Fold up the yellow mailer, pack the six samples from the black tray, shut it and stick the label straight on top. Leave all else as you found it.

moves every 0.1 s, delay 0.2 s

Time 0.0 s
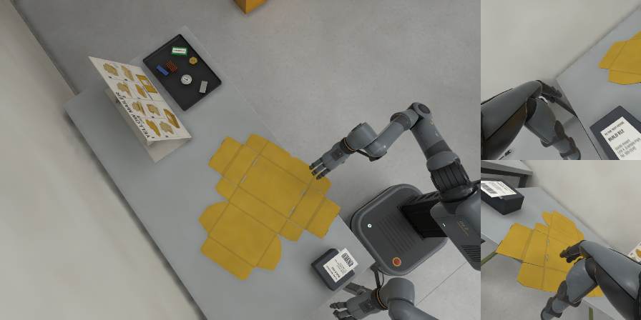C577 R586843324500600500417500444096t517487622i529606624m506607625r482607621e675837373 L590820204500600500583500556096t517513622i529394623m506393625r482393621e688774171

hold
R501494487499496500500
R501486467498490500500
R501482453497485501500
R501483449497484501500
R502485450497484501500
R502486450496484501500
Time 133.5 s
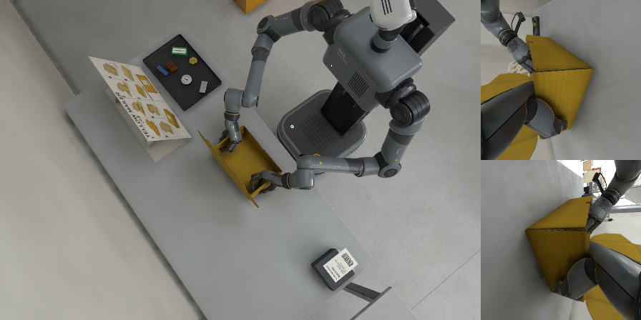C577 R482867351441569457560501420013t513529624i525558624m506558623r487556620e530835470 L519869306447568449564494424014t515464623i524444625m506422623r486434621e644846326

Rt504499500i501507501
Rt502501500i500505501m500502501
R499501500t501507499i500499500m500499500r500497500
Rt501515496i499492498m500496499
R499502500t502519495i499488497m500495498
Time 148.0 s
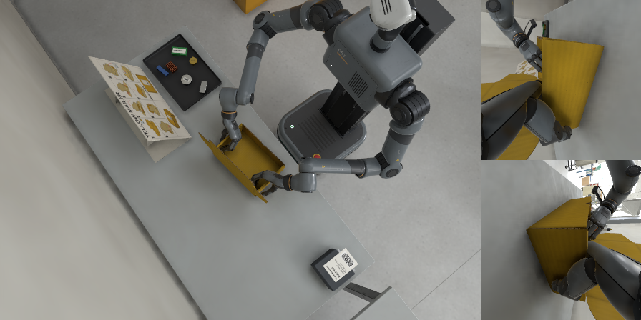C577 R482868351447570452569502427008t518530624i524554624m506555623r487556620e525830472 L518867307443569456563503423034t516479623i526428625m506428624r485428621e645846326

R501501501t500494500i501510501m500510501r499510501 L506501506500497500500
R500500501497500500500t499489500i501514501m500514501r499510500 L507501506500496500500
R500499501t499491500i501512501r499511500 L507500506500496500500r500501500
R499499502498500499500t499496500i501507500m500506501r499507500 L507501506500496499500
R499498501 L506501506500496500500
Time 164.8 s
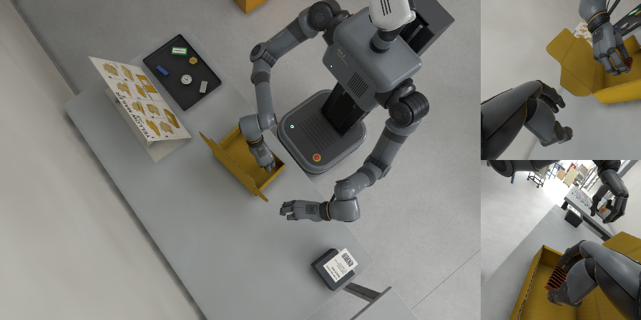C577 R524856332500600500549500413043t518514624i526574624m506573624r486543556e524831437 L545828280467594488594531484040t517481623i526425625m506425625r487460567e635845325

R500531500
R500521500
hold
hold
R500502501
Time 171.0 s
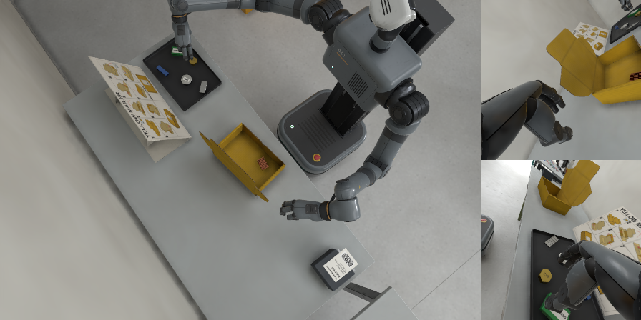C577 R442855458500600500507500400072t517502624i528591625m506591624r487540566e524814491 L545828280467594488594531484040t517481623i526425625m506425625r487460567e635845325

hold
hold
hold
R505510491t500505500i499495500m500495500
R509521484
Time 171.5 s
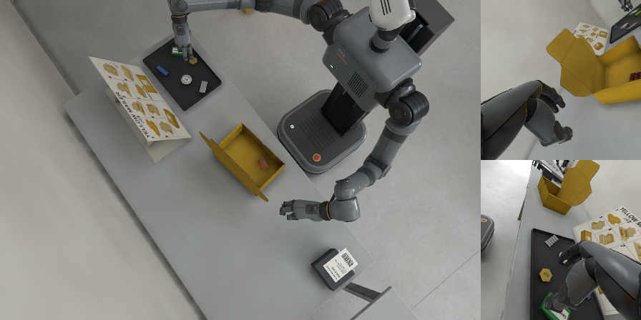C577 R442855458500600500507500400072t517502624i528591625m506591624r487540566e524814491 L545828280467594488594531484040t517481623i526425625m506425625r487460567e635845325

R509526485i499495500m500495500
R505524491t500504500i500495500m500495500
R503524496t500504500i500495500m500495500
R501522499t500504500i500495500m500495500
R500513500t500504500i500495500m500495500
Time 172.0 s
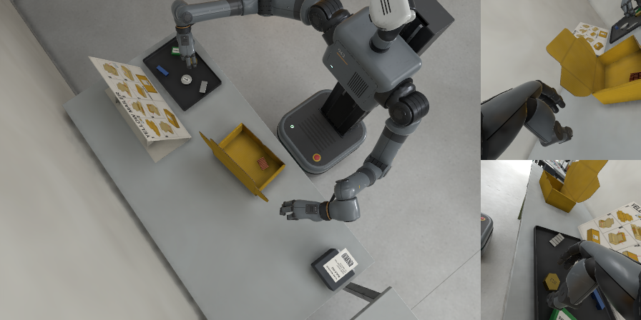C577 R445868453500600500507500400057t517509624i527582625m506582624r487540566e527820489 L545828280467594488594531484040t517481623i526425625m506425625r487460567e635845325

Rt500504500i500495500m500495500
Rt500504500i500495500m500495500
Rt500504500i500495500m500495500
R500500500t500504500i500495500m500495500
Rt500504500i500495500m500495500
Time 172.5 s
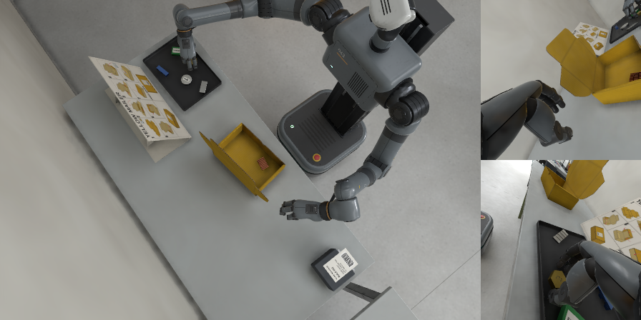C577 R445871452500600500507500400043t517515624i526575625m506575624r487540566e527820489 L545828280467594488594531484040t517481623i526425625m506425625r487460567e635845325

Rt500504500i500495500m500495500
Rt500505500i500495500m500495500
Rt499500500i500495500m500495500
Rt500499500i500495500m500495500
Rt500502500i500499500m500501500
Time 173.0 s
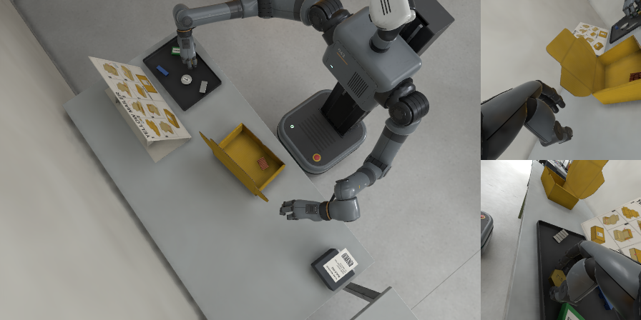C577 R445871452500600500507500400032t517519624i525568625m506567624r487540566e527820489 L545828280467594488594531484040t517481623i526425625m506425625r487460567e635845325

Rt501511498i500498499m500499499r500500499
Rt501518497i500495499m500495498r500500497
Rt502520495i499491497m500492497
Rt502518496r500500497
Rt502519496i499489497m500490497r500500497
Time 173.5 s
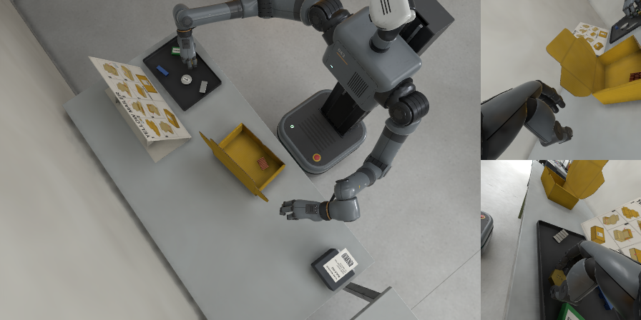C577 R445871452500600500507500400028t517522623i525567625m506566624r487540564e527820489 L545828280467594488594531484040t517481623i526425625m506425625r487460567e635845325

Rt501515497i499490498m500492498r500500497
Rt501513498i499492498m500493498r500500497
Rm500494498r500500497
R501499501
Rr500501498
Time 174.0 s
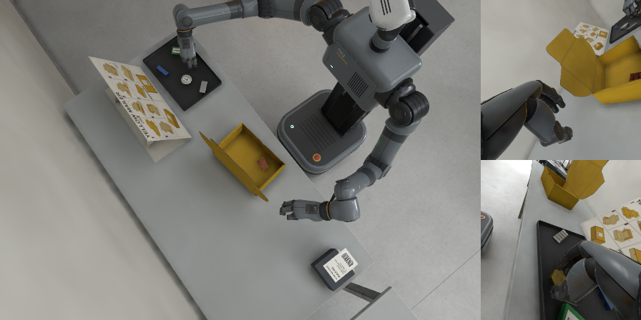C577 R445871452500600500507500400028t517521624i525566625m506565624r487540559e527820489 L545828280467594488594531484040t517481623i526425625m506425625r487460567e635845325

R500499500
hold
Rr500501499
R501490498
R503474496500499500500
R509468486500498500500
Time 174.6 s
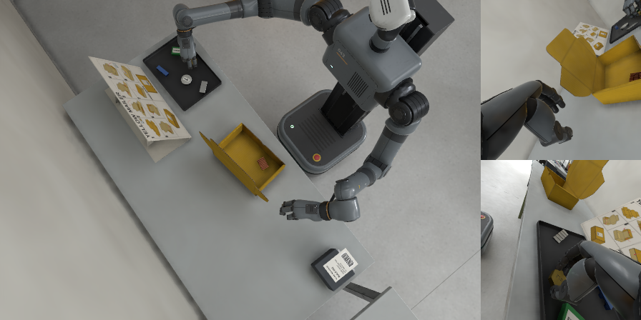C577 R445871452500600500507500400028t517521624i525566625m506565624r487542557e527820489 L545828280467594488594531484040t517481623i526425625m506425625r487460567e635845325

R518475470500496500500t502515497r500501500
R524483458500495500500t502517496i499491498m500493497
R525487455500495499500t502519496i499490498m500492497
R525488456500495499500t502520495i499490497m500491497
R525489456499495500500i499489497
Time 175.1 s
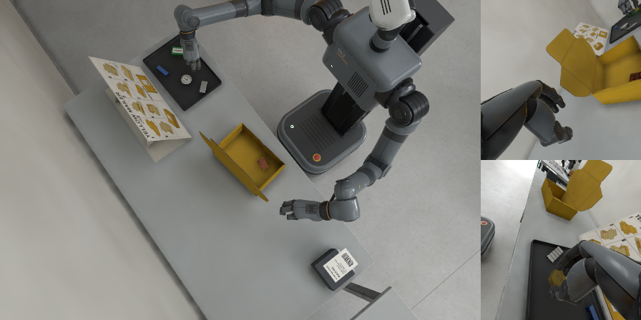C577 R453858439499600500513500401028t517522624i525567625m506565624r486543556e529821491 L545828280467594488594531484040t517481623i526425625m506425625r487460567e635845325

R525490456499496500500
R525490456499496499500
R526491455499496499500
R526492456500496500500
R526492456500496500500
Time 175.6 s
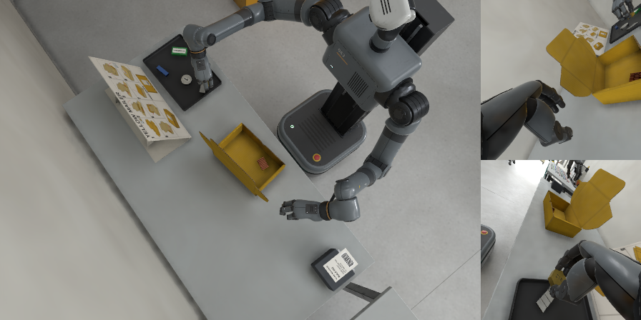C577 R467852414500600500522500402025t517523623i525567625m506563624r486543556e529825486 L545828280467594488594531484040t517481623i526425625m506425625r487460567e635845325

R525493456499496500500
R525493456499496500500
R525494456500497500500
R526494455500497500500
R526494455499496500500
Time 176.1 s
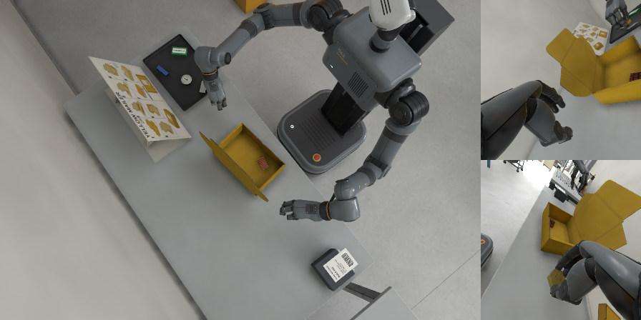C577 R481848390500600500529500404025t517523623i525567625m506563624r486543556e524827476 L545828280467594488594531484040t517481623i526425625m506425625r487460567e635845325

R526495455499496500500
R525496455499496500500
R525496455500496500500
R526496455500496500500
R526497455499496500500
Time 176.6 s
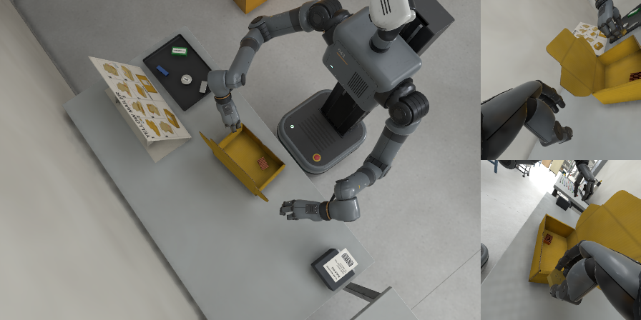C577 R494846365500600500536500407025t517523623i525567625m506563624r486543556e520828460 L545828280467594488594531484040t517481623i526425625m506425625r487460567e635845325

R526498456499496500500
R526499456499496500500
R525500455499496500500
R524503456500495500500
R524506457499495500500
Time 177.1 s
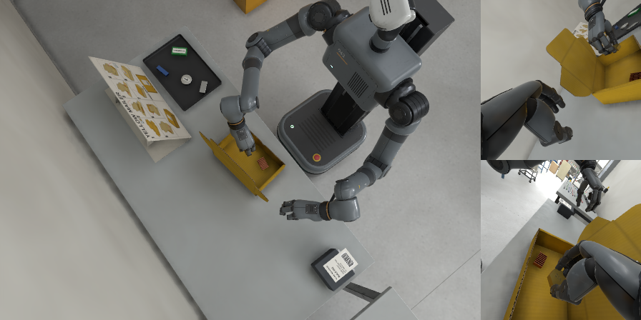C577 R509845341500600500543500410025t517523623i525567625m506563624r486543556e518827440 L545828280467594488594531484040t517481623i526425625m506425625r487460567e635845325

R518515468499496500500
R508530486
R501540499
R499543503
R499538502
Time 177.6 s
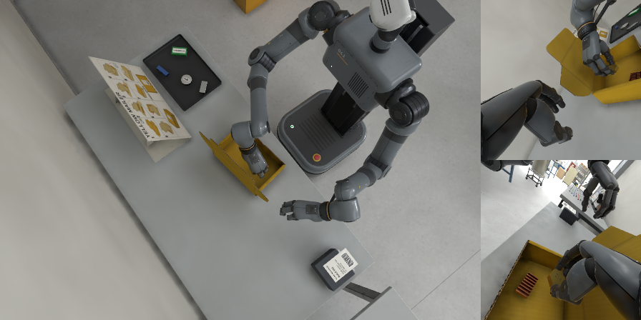C577 R518854325500600501549500413025t517523623i525567625m506563624r486543556e522827430 L545828280467594488594531484040t517481623i526425625m506425625r487460567e635845325

R500531500
R501520500
hold
R500501501t502517496i499488497m500495498
hold
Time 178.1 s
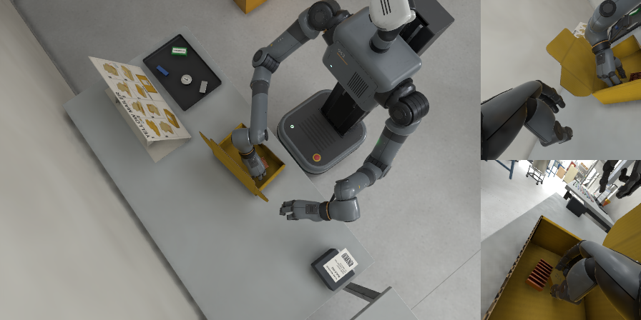C577 R517870325500600500549500413025t517523623i525567625m506563624r486543556e525831431 L545828280467594488594531484040t517481623i526425625m506425625r487460567e635845325

hold
R500502501t501509498i500494498m500497499
Rt500501500i500501500m500499500
Rt500499500m500501500
Rt500499500i500502500m500502500
Rt500498500i500502500m500502500
Rt500498500i500503500m500503500
R500500500t500492500i501511500m500511500r500498504
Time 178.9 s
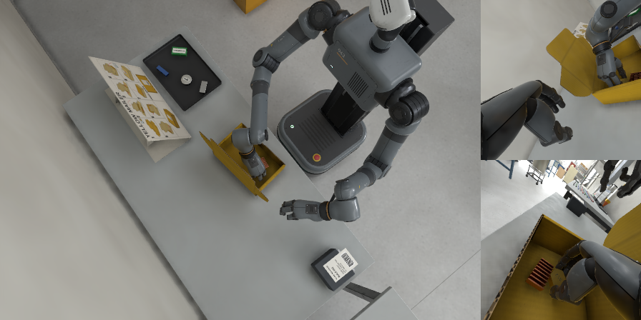C577 R517871325500600500549500413030t517521623i525569625m506565624r486543556e525831431 L545828280467594488594531484040t517481623i526425625m506425625r487460567e635845325

Rt500488500i502517499m500516500r500497506
Rt500491500i502517499r500498507
Rt500497500i501508499r500499505
Ri500499500r500500504
Ri500495501
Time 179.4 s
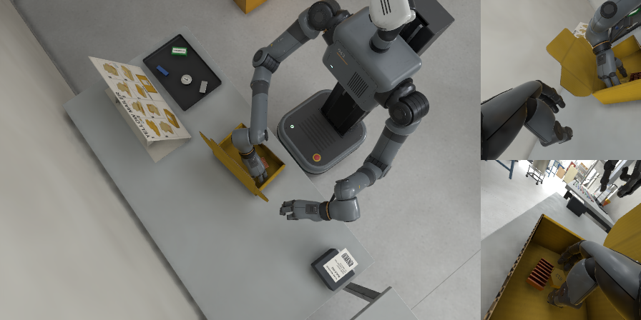C577 R517871325500600500549500413058t517510624i527587624m506582624r487540564e525831431 L545828280467594488594531484040t517481623i526425625m506425625r487460567e635845325

Rt500501500
hold
hold
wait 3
R500490500
R500472500
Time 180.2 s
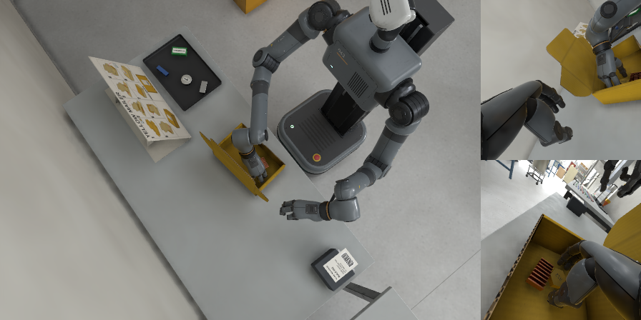C577 R517871325500600500549500413055t517511624i527582625m506582624r487540566e525831431 L545828280467594488594531484040t517481623i526425625m506425625r487460567e635845325

R500458500
R500454500
R494461507500502500500
R484472519500507500500e494499514
R474482531500512500500e496504525
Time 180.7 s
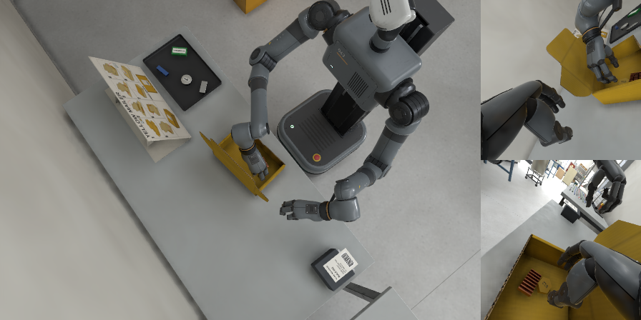C577 R517851326500600499548500412054t517511624i527582625m506582624r487540566e521826431 L545828280467594488594531484040t517481623i526425625m506425625r487460567e635845325

R468490537500513499500
R466494540501513499500
R465496541501512500500
R465497540500511500500
R465498540500511500500
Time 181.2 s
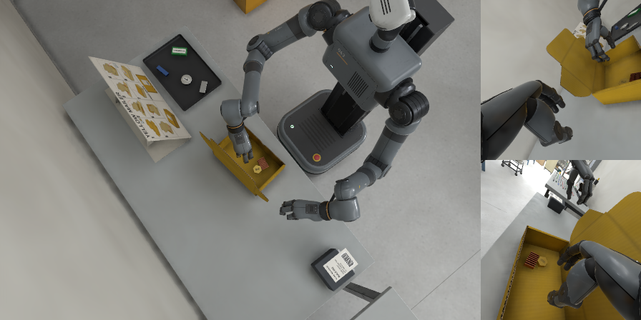C577 R500845346500600500526500403054t517511624i527582625m506582624r487540566e519828447 L545828280467594489594531484040t517481623i526425625m506425625r487460567e635845325

R466499541501511500500
R466499540501510500500
R465499540501510500500
R464500541500510500500
R464501541500510501500
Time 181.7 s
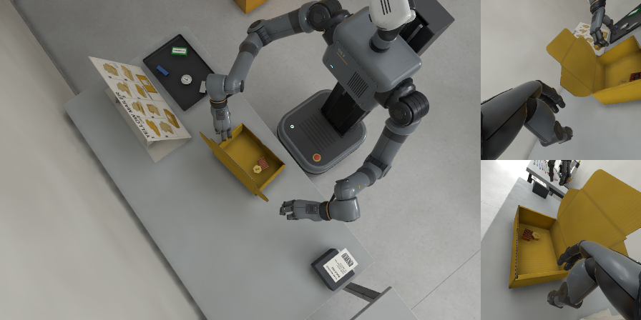C577 R481845368500600500506500400054t517511624i527582625m506582624r487540566e520827463 L545828280467594489594531484040t517481623i526425625m506425625r487460567e635845325

R465501541500510501500e504498518
R466501540501509500500
R465502540501509500500
R464502540500510500500
R465503540500510500500
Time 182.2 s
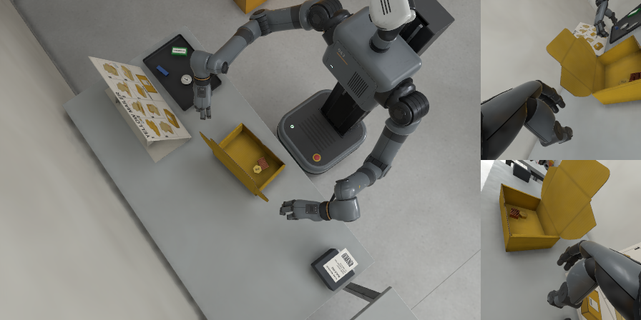C577 R461846390500600500488500401054t517511624i527582625m506582624r487540566e522825474 L545828280467594489594531484040t517481623i526425625m506425625r487460567e635845325

R466503540501510500500
R465503541501510501500
R465504540500510501500
R465504541500510500500
R465505540500511500500
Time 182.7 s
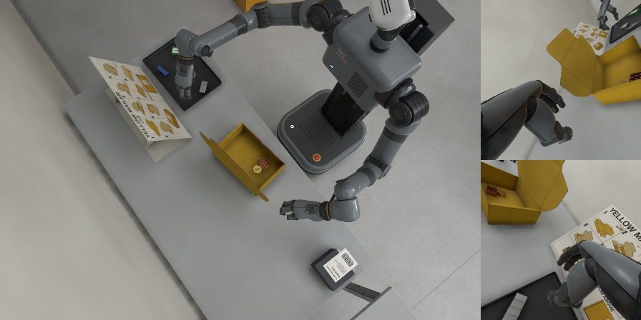C577 R442848412500600499469499405054t517511624i527582625m506582624r487540566e522822479 L545828280467594488594531484040t517481623i526425625m506425625r487460567e635845325

R465505541500512501500
R465507540501512501500
R465507540501512501500
R465509541501513501500
R466511540500515501500
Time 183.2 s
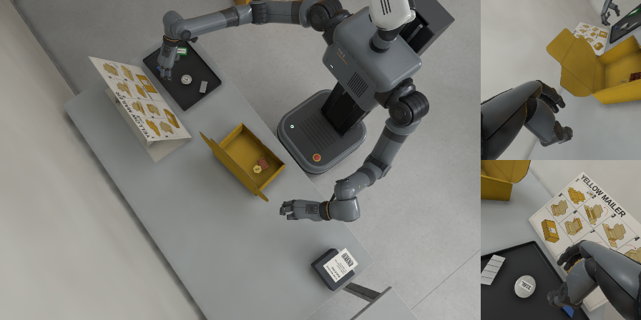C577 R423851434501600499450500413054t517511624i527582625m506582624r487540566e518816479 L545828280467594488594531484040t517481623i526425625m506425625r487460567e635845325

R474509531500512501500
R487504515501506501500
R497500503501502501500
hold
hold
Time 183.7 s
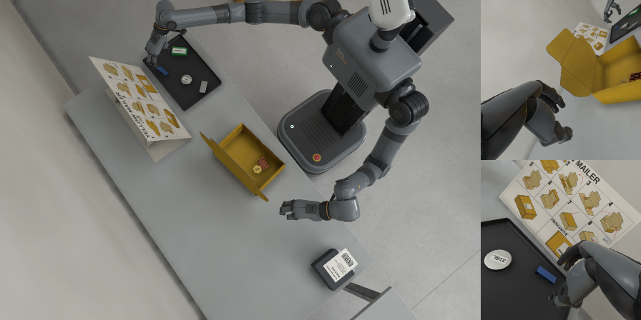C577 R413855447500600500437500423054t517511624i527582625m506582624r487540566e514812476 L545828280467594488594531484040t517481623i526425625m506425625r487460567e635845325

hold
hold
R499501500
hold
hold
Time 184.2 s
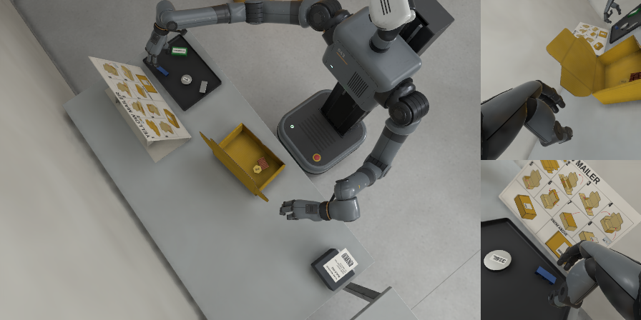C577 R413855446500600500437500423054t517511624i527582625m506582624r487540566e514812476 L545828280467594488594531484040t517481623i526425625m506425625r487460567e635845325

hold
R498510491t500505500i500495500m500495500
R495521483
R495525483i500495500m500495500
R496524490t500504500i499495500m500495500
R499524496t500504500i499494500m500495500
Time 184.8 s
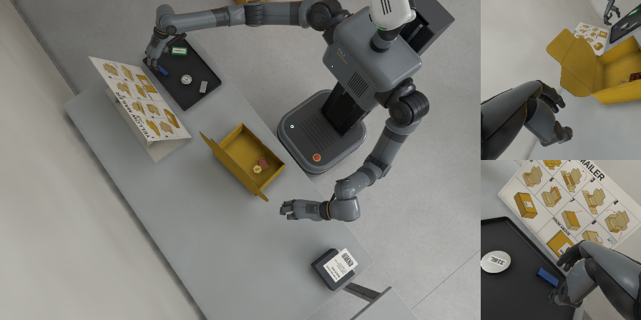C577 R411861442500600500437500423046t517515624i526578625m506578624r487540566e512813470 L545828280467594488594531484040t517481623i526425625m506425625r487460567e635845325

R500520500t500504500i499494500m500496500
R501513500t500504500i499494500m500496500
R500504500t500504500i499494500m500496500
Rt500504500i499494500m500496501
Rt500504500i499494499m500496500
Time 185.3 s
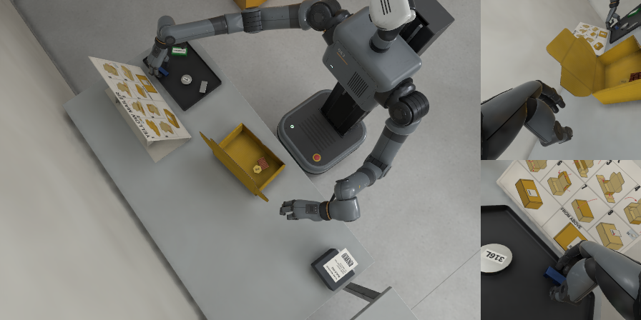C577 R411871440500600500437500423033t517521624i526569625m506571624r487540566e512814467 L545828280467594488594531484040t517481623i526425625m506425625r487460567e635845325

Rt500505500i499493500m500495500
Rt500505500m500495500
Rt500505500i499495500m500495500
Rt500505500i499493500m500495500
Rt500500499i500498500m500495500
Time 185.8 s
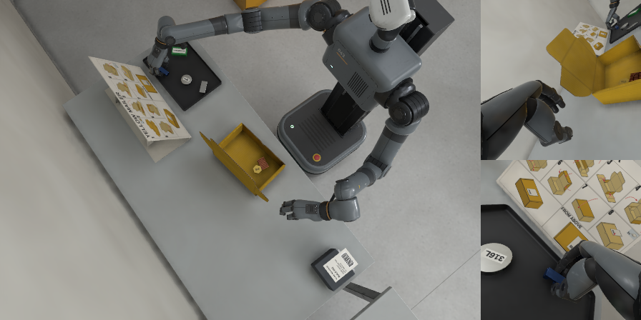C577 R411871440500600500437500423018t517527624i525560625m506564625r487540566e512814467 L545828280467594488594531484040t517481623i526425625m506425625r487460567e635845325

Ri500499499m500495500
Rt501507499i500494498m500499499
Rt501515497i499491497m500497498r500500498
R500500500t502522494i499488496m500494496r500500497
Rt502522494i499488496r500500497
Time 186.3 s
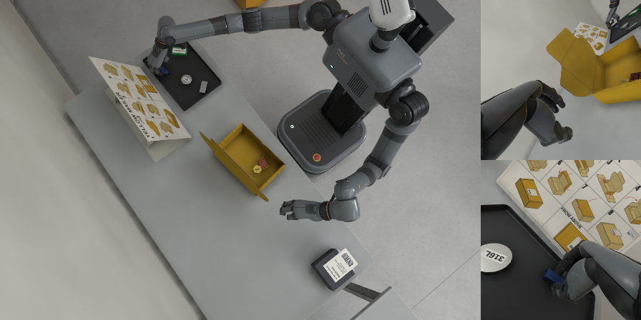C577 R411871440500600500437500423015t517527624i524557625m506559625r487540566e512814467 L545828280467594488594531484040t517481623i526425625m506425625r487460567e635845325

Rt503521494m500493497r500500497
Rr500500497
R500497500r500500497
R502482498500499500500
R505466495500497500500i499487495m500492496r500501497
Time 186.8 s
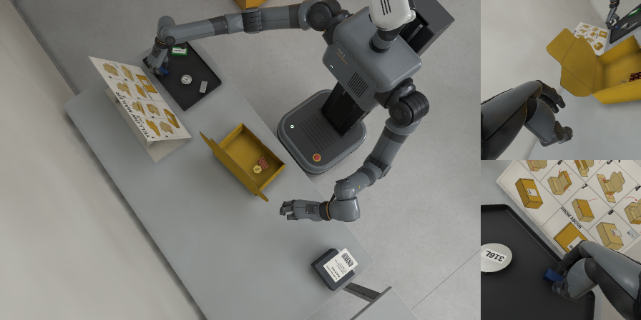C577 R411871440500600500437500423013t516529624i524558626m506560624r487540561e512814467 L545828280467594488594531484040t517481623i526425625m506425625r487460567e635845325

R514460486500493500500
R524464477500489500500
R530469471500488499500r500501498
R532473468500487499500
R533478466500487499500
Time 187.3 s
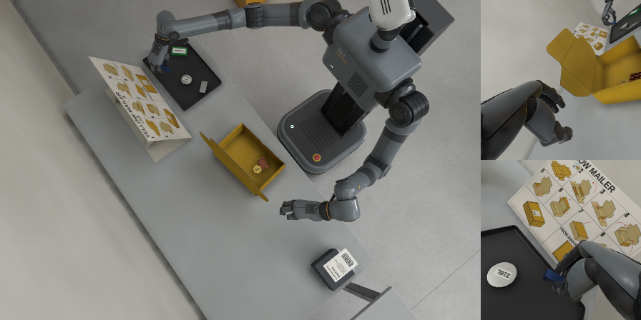C577 R418854433499600500446500416013t516529624i524557626m506560624r487541558e515816475 L545828280467594488594531484040t517481623i526425625m506425625r487460567e635845325

R535482465499488499500
R537485464499488499500
R537488463500488499500
R537490463500488499500
R538492463500489499500
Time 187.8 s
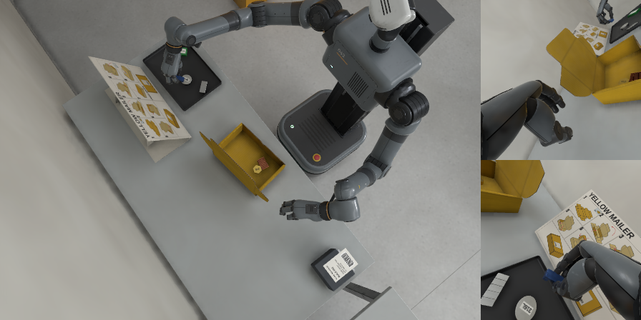C577 R436843415499600500467500406013t516529624i524557626m506560624r486542556e519819477 L545828280467594488594531484040t517481623i526425625m506425625r487460567e635845325

R537495463500489499500
R537497463499489499500
R537497463499489499500
R537499464500489499500
R537500464500490500500
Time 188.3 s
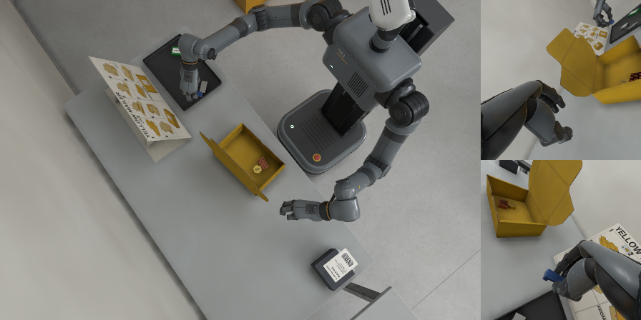C577 R457840395500600500487500401013t516529624i524557626m506560624r486542556e520823473 L545828280467594488594531484040t517481623i526425625m506425625r487460567e635845325

R537501463499490500500
R537502464499489500500t504520494r500501500
R537503464500489499500
R537504464500489499500
R536505464500489500500
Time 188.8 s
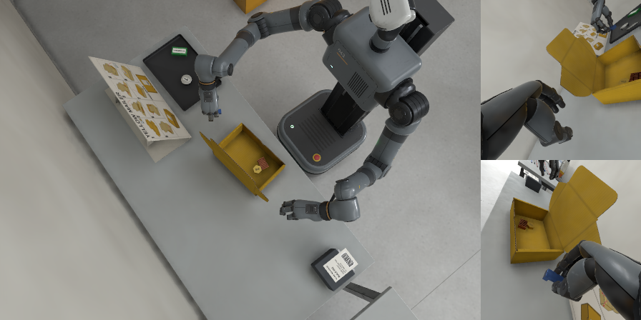C577 R477840375499600500507500400013t516529624i524557626m506559624r486543556e520826465 L545828280467594488594531484040t517481623i526425625m506425625r487460567e635845325

R537506464500488500500
R537506464499488500500
R537507464499487499500
R536508465500486499500
R534509466500485500500
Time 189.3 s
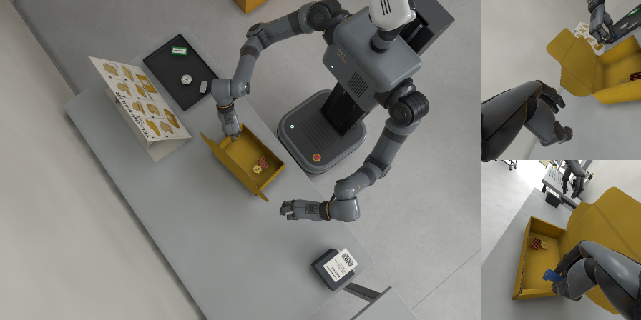C577 R497843355500600500529500404013t517529624i524557626m506559624r486543556e519828452 L545828280467594488594531484040t517481623i526425625m506425625r487460567e635845325

R531513469499486500500
R519525482499492500500
R506536495500497500500
R500542501
R499541502
